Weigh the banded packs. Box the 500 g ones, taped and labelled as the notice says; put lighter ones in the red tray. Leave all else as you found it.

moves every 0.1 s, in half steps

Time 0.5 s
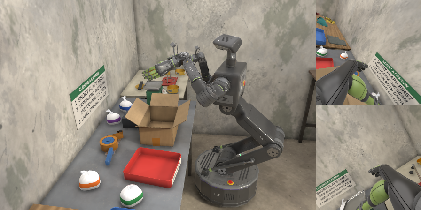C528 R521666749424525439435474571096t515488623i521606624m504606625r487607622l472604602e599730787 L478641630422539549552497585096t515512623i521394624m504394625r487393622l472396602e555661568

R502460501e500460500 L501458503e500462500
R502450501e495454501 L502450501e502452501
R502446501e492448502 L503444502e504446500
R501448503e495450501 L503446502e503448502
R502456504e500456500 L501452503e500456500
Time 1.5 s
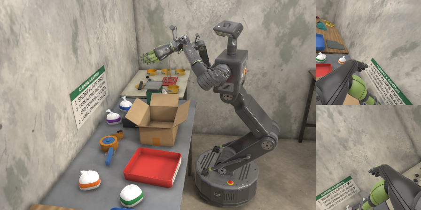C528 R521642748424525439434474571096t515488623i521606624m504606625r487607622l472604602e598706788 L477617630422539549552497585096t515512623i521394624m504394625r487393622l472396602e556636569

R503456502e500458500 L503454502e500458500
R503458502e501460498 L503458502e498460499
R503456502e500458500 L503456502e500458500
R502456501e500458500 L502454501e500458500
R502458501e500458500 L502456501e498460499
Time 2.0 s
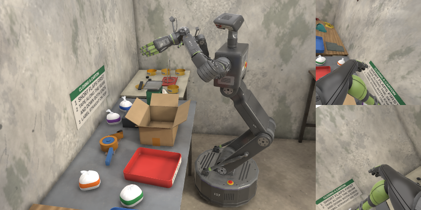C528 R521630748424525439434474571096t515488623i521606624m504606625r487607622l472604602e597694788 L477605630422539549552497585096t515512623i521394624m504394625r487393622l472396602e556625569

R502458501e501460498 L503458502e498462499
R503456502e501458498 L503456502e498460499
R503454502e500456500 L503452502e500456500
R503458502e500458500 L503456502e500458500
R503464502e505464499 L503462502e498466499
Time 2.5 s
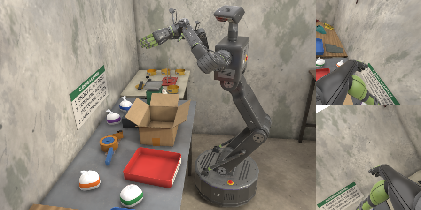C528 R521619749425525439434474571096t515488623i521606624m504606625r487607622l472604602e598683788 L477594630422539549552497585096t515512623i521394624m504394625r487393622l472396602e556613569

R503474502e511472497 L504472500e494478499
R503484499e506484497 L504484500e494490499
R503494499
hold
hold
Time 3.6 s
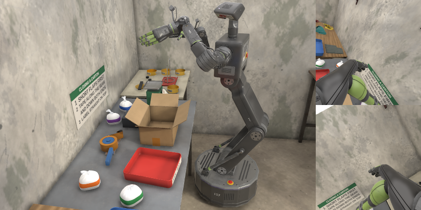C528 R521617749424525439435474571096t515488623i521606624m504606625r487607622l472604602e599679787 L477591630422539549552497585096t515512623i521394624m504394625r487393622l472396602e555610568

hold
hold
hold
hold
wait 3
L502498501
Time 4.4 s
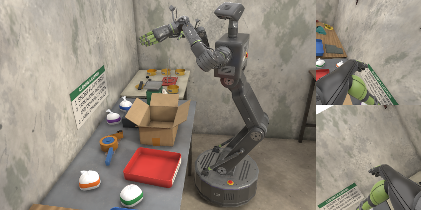C528 R521617749424525439435474571096t515488623i521606624m504606625r487607622l472604602e599679787 L477591630422539549552497585096t515512623i521394624m504394625r487393622l472396602e555610568

L497508501498500499500
L487530498496500495500
L479554498494502495500e482542500
L470578502491504491500e478556500
L467598512488508489500e470568505
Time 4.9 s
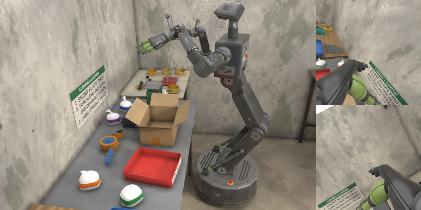C528 R521617748424525439434474571096t515488623i521606624m504606625r487607622l472604602e599679787 L471606630426546548554499584096t515512623i521394624m504394625r487393622l472396602e551619568

L470612528486510488500e468580510
L475622548483516489500e461584518
L483626568483520489500e458592530
L495618585482524491500
L508606598483528494500
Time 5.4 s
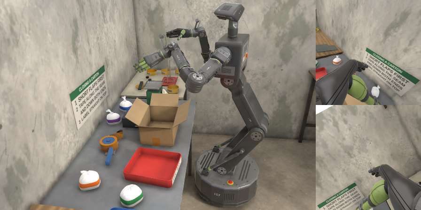C528 R521617749424525439435474571096t515488623i521606624m504606625r487607622l472604602e599679787 L467640647440561552569506572096t515512623i521394624m504394625r487393622l472396602e541642575

L518590601484530496500
L526574599487528500500
L528556586488524501500e476550544
L526538567493520501500e483530534
L519522546495514502500e489518521
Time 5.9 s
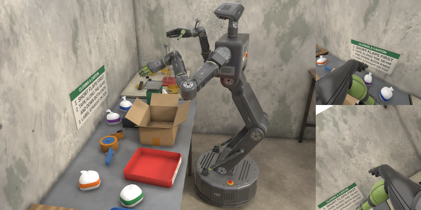C528 R521617749424525439435474571096t515488623i521606624m504606625r487607622l472604602e599679787 L474656670453567558583512554096t515512623i521394624m504394625r487393622l472396602e533657586

L513510522
L506500505500502500500
hold
hold
hold
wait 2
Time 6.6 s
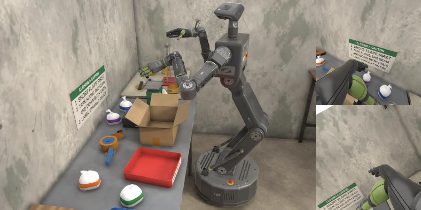C528 R521617749424525439435474571096t515488623i521606624m504606625r487607622l472604602e599679787 L474657671454567558584513552096t515512623i521394624m504394625r487393622l472396602e533658587

L506494501
hold
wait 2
Rt500499500i500502500
Rt500493497i500508496m500504498r500502499
Rt500485492i500515491m500513492r500509495l500505497
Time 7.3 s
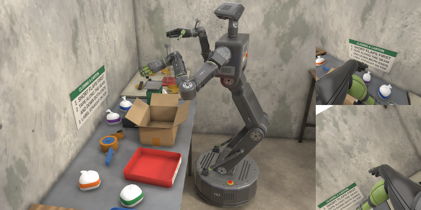C528 R521617749424525439435474571096t515487623i521607624m504607625r487607621l472604602e599679787 L475657672454567558584513552096t515512623i521394624m504394625r487393622l472396602e533658588

Rt501480487i500520486m500518488r500513492l499509494
Rt500482486i500519485m500518486r500520486l498516486
Rm500513490l498516484
Rr500510492
Ri500502498r500504496
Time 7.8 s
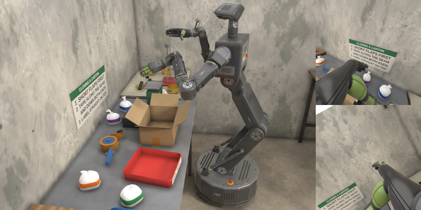C528 R521617749424525439435474571096t515464607i521629608m504630609r487629607l471621588e599679787 L475657672454567558584513552096t515512623i521394624m504394625r487393622l472396602e533658588

hold
R487494503t500508507i500488510m500487510r500487510l501488511
R462490505t500512510i500488510r500488510
R437488491t500512509i500487510m500487510r500487509l501488510 L502498501
R424490464501498498500t500509505i500487508m500488508r500488508l500495503
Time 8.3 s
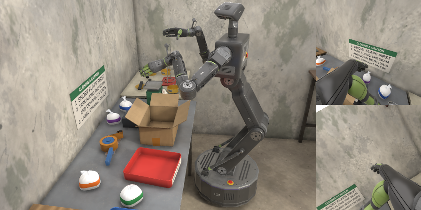C528 R513615748425525439434474571096t515474615i521618617m504618618r487618615l472608600e594677785 L475657672454567558584513552096t515512623i521394624m504394625r487393622l472396602e533658588

R434498435504496497500t500505503i500494504m500495503r500495503
R460510412507494495500t500504502i500493504m500494503r500495503e451484464
R483522401510492494500t500503502r500497502e465478485
R498530402511490492500t500505503m500497502r500497502e475472501
R507538407510488489500t500502500i500496501e479472501
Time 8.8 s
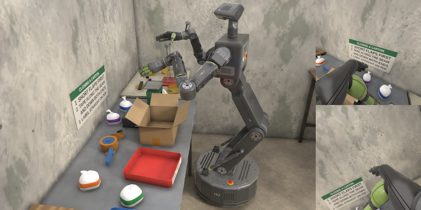C528 R502620725430533436428473565096t515482620i521608623m504609624r487610620l472603603e582672779 L475657671454567558584513552096t515512623i521394624m504394625r487393622l472396602e532658588

R512542410512488490500t500513503i500491503m500494501e481470502
R517548410512486490500t500503501i500499500m500499500e482470504
R519554413513486488500t500512503i500496501m500497500e481476497
R523560420513486488500t500496500i500506498m500503500l499504498e484492483
R525566425514484487500e489508474
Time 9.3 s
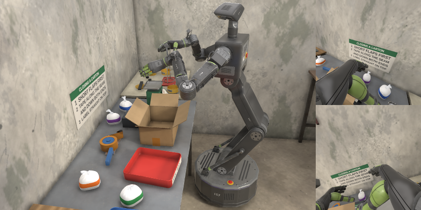C528 R506634701442547434419474552096t515492623i521603624m504606624r487609621l472604602e577666777 L475657671454567558584513552096t515512623i521394624m504394625r487393622l472396602e532658588

R525574434515484488500e495518475
R526580444515484488500e502520483
R530586455515484488500e510524489
R532590464514484487500l500499500e516528495
R534594473514486487500e521530499
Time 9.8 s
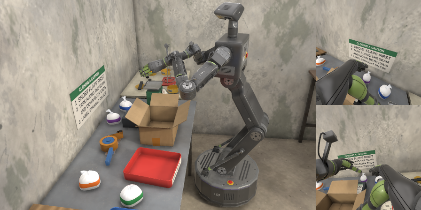C528 R514658686458562434409478537096t515485622i521608623m504609625r487609621l472607601e578672773 L475657671454567558584513552096t515512623i521394624m504394625r487393622l472396602e532658588

R537594476513486488500e523528503
R541594481512486490500e529528506
R544594489512488490500e532530507
R547592492512488490500e541538503
R549592496511490492500
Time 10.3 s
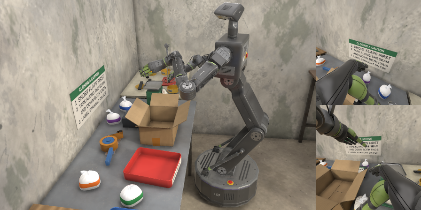C528 R525684682473573438404484523096t515485622i521608623m504609625r487609621l472606600e587681774 L475657672454567558584513552096t515512623i521394624m504394625r487393622l472396602e532658588

R546594494508492493500
R534596490
R514592482501498498500e534532486
R493584474e514524476
R478570473
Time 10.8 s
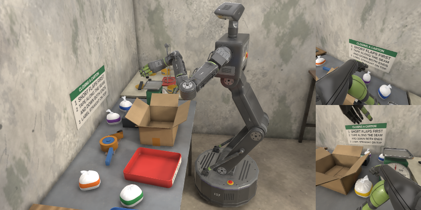C528 R530710678478576439403487519096t515485622i521608623m504609624r487609621l472606600e598690772 L475657672454567558584513552096t515512623i521394624m504394625r487393622l472396602e532658588

R472556477
R477536484
R490514493
hold
hold
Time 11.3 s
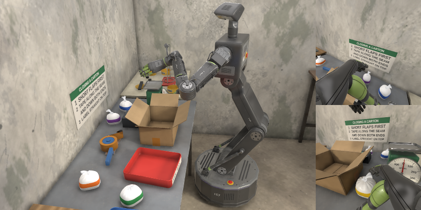C528 R525718674478576439403487519096t515485622i521608623m504609624r487609621l472606600e597693766 L475657671454567558584513552096t515512623i521394624m504394625r487393622l472396602e532658588

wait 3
R504496502
hold
R504496502
hold
hold
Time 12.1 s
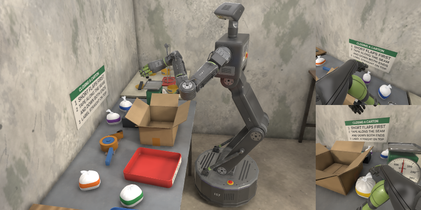C528 R525718674478576439403487519096t515485622i521608623m504609624r487609621l472606600e597693767 L475657672454567558584513552096t515512623i521394624m504394625r487393622l472396602e532658588

R481516493
R460536486
R455550486
R461554489e483502471
R471552492
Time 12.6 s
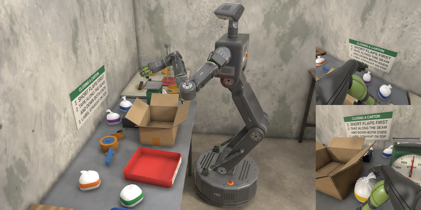C528 R516728671478576439403487519096t515485622i521608623m505609624r487609621l472606600e594694760 L475657671454567558584513552096t515512623i521394624m504394625r487393622l472396602e532658588

R479548496502500501500
R488540496
R494530499500500500500
hold
R502504501
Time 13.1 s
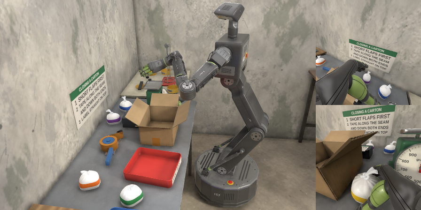C528 R512737670478576440403486519096t515485622i521609623m504609624r487609621l472606600e594695756 L475657672454567558584513552096t515512623i521394624m504394625r487393622l472396602e532658588

hold
Ri500498501
Rt500506502i500493503m500493501r500493501l500496503
Rt500512503i500487503m500487501r500487501l501492505
Ri500487502r500489501
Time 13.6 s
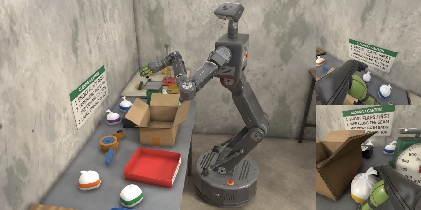C528 R512737670478576440403487519096t515490623i521604625m504602625r487602621l472603603e594695755 L475657672454567558584513552096t515512623i521394624m504394625r487393622l472396602e532658588

Ri500489501m500488500r500488500l501495503
Rt500506500i500488500m500488500r500488500l500497502
Rt500511500i500488500m500488500r500488500l500496502
Ri500488500m500488500r500489500l500491503
Rt500501500i500499500m500499500r500496500l500489503
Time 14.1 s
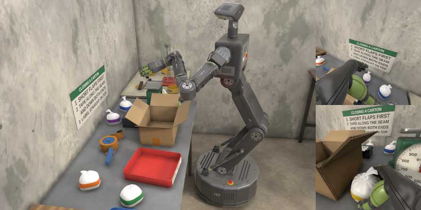C528 R512738670478577440403487519073t515500624i521588625m504587626r487586622l472594607e594695755 L475657671454567558584513552096t515512623i521394624m504394625r487393622l472396602e532658588

Rt500510500i499495500m500498499r500496500l500490502
Rt500520500i499491500m500496499r500496500
Rt500526500i499487500m500493499l500497500
Ri500488500m500493500r500495500l500498500
Rt501522499i500488499m500492499r500494500l500497500
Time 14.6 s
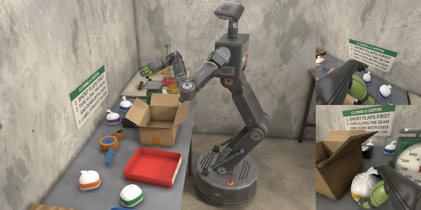C528 R512738670478576440403487519063t515506625i521584625m504585625r487585622l472583609e594695755 L475657671454567558584513552096t515512623i521394624m504394625r487393622l472396602e532658588

Rt501521498r500493500
Ri500490499m500492499l500497500
Rt500521498i500489499m500492499r501497499l500497500
Rt500521498i499488499m501491499r501497499l500497500
Rl500497500
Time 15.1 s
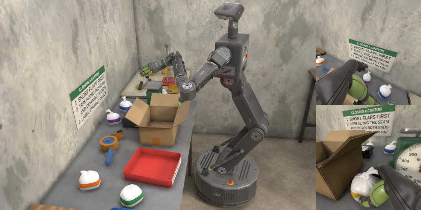C528 R512738670478577440403487519057t516509624i521580625m504582625r488582621l472579609e594695755 L475657671454567558584513552096t515512623i521394624m504394625r487393622l472396602e532658588

R513490502t500521498m500491499
R534474504i500489499l500498500
R554456505i500489499l500498500
R568436508t501522497i500489499m501492499e523500539
R571426520t501521497l500498500e520492548
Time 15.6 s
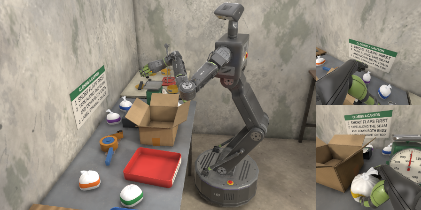C528 R522730671478577440403487519054t515510624i521578625m503580625r488582621l472577609e599696761 L475657672454567558584513552096t515512623i521394624m504394625r487393622l472396602e532658588

R555420542t501520498e517482558
R533418559t501517498i500491499l500497500e509472565
R515418568t501513499i500493499m501494499e500462570
R501414568t501511500i500494500m501495500e489454566
R487410561t500510500i500495500e478446556
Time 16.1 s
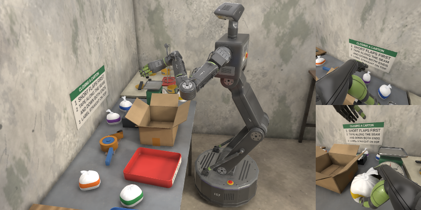C528 R530710686478577440403487519055t515508624i521578625m504579625r488581621l472575609e601689778 L475657672454567558584513552096t515512623i521394624m504394625r487393622l472396602e532658588

R467410551499502502500t500512500e467442544
R448418545t501518499i499492499m501494499e459440533
R433430544t501525497i499488498m501492498r500498500e458440526
R423442546t502526497e460442520
R417450548t501524497r500498500e463446515
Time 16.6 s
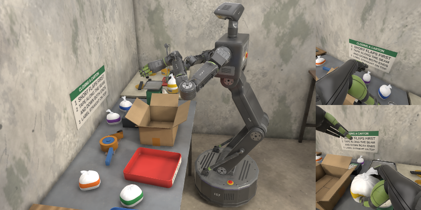C528 R513689699477577440403486519052t515510624i521577625m504578625r488580621l472575609e592673787 L475657671454567558584513552096t515512623i521394624m504394625r487393622l472396602e533658588

R415458549t501518498i500492499m500494499e464450509
R413466548500502500500t501513499i500494499m500495499e465452502
R413476548t501510500i500496500m500496500r500499500e466458496
R418488546t500509500i499497500e471466492
R425502545t500510500m501496500e474476489
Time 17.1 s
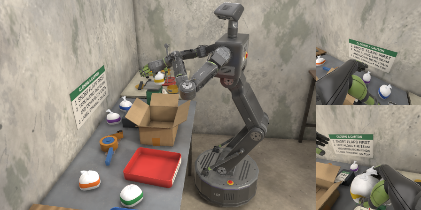C528 R489684712478577440403487520057t515507624i521578626m503579626r488581622l472575609e583661787 L475657672454567558584513552096t515512623i521394624m504394625r487393622l472396602e532658588

R438514538t501515499i499494499m501495499e478484486
R456526529t501521498i500490498m501493498r500498500e485496486
R474528520t502526497i500488498m501492498e491504487
R489530512t501524498e497510489
R499524506t501519498i499492499m501494499e499510493
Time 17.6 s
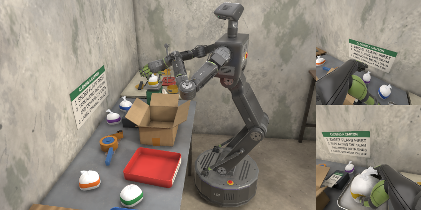C528 R480692717477576440403487520052t515510624i522576625m504578625r488580622l472575609e579660784 L475657672454567558584513552096t515512623i521394624m504394625r487393622l472396602e533658588

Rt501513499i499495500m501495499
R504502502t501510499i499496500m500496499r500499500
Rt500509500i500497500
Rt500509500m500496500
Rt500511500
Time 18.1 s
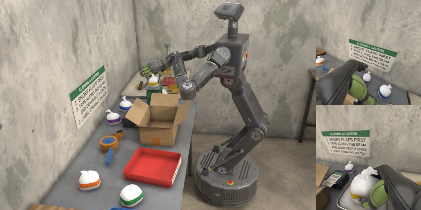C528 R479692717477576440403487520057t515506624i522578625m503579626r488580622l472574609e580661784 L475657671454567558584513552096t515512623i521394624m504394625r487393622l472396602e533658588

R503500499t500514500i499495500
Rt500507501i499501501m501502500r500505501l500506500
Rt500493501i499513501m501516500r500516501l500520498
Rt500482499i500525499m501526499r500523500l499525495
Rt500482498m500524499r500518498l500523492
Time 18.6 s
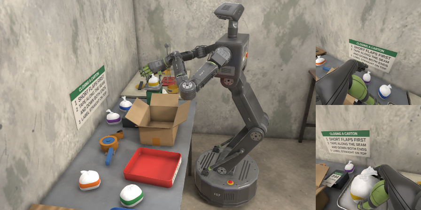C528 R480693717477577440403487520090t515494624i521598626m504599626r487599623l471597606e579661784 L475657672454567558584513552096t515512623i521394624m504394625r487393622l472396602e532658588

Rt500485496i500519495r500513498l501511495
Rt500494498i500511496r500506499l501506497
hold
Rt500501500
Rt500502501i500497502
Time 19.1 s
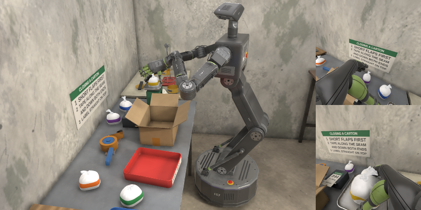C528 R479693717477577440403487520096t515484622i521613621m504607625r487608621l472604602e579661784 L475657672454567558584513552096t515512623i521394624m504394625r487393622l472396602e532658588

Ri500495503
Rt500502501
Rt500501500i500497501
hold
hold
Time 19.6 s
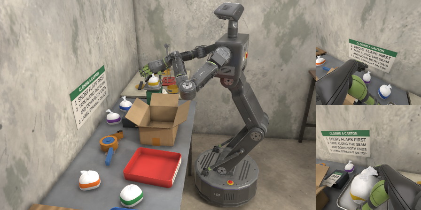C528 R479693717477577440403487520096t515487623i521607624m504607625r487608621l472604602e579661784 L475657672454567558584513552096t515512623i521394624m504394625r487393622l472396602e532658588

hold
hold
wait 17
Rt500502501m500498500r500498500l499500500
Rt500519502i500489502m500487500r500488500l500490505
hold
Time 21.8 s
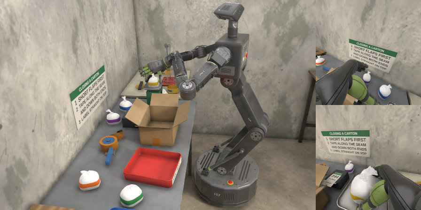C528 R479693717477577440403487520088t515497625i521601625m504600625r487600621l472598606e579661784 L475657672454567558584513552096t515512623i521394624m504394625r487393622l472396602e532658588

R504500502m500488500r500487500l500490505
Rt500510500i500488500m500488500r500487500l500488502
Rt500512500i500488500m500488500r500487500l500488501
Ri500489500m500488500r500488500l500494500
Rt499499500i500490500m500495500r500495500l500497500
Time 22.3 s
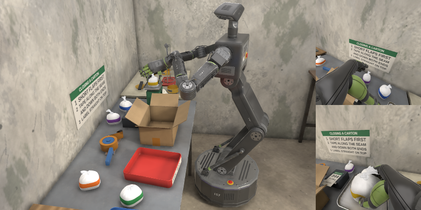C528 R480693717477577440403487520063t516507624i521586625m504584625r487584621l473582609e580661784 L475657671454567558584513552096t515512623i521394624m504394625r487393622l472396602e532658588

R502496501i500495500m500495500r500495500
Ri500495500m500495500
Rt500506500i500499500m500499500r500495500l500498500
Rt500515500i499495500m501498499
Rt500523499i499491499m501496499
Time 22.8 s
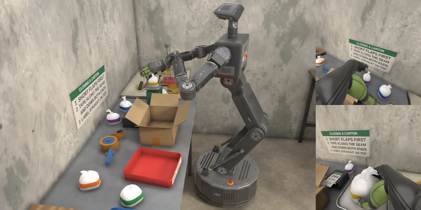C528 R479693717477577440403487520061t516506624i521581625m504581625r487581622l473580609e579661784 L475657672454567558584513552096t515512623i521394624m504394625r487393622l472396602e532658588

Rt500524498i499489499m501494499r500497500l500498500
Rt500523498i500489499m500493499l500497500
Rt500522498i500489499m500492499l500496500
Ri500488499m500492499
Rt500521497m500492499l500497500
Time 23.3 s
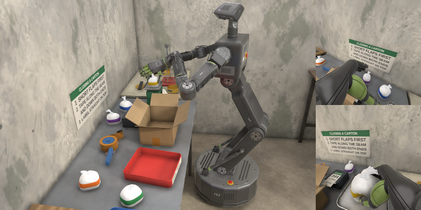C528 R479693717477577440403487520053t516511624i521578625m504579625r487580622l472576609e580661784 L475657672454567558584513552096t515512623i521394624m504394625r487393622l472396602e532658588

hold
Rt501522497i499489498m500492499
Rt500520497l500498500
Rt500518498i500490499
R504486500500504500500t500517498i500491499m501493499l500498500
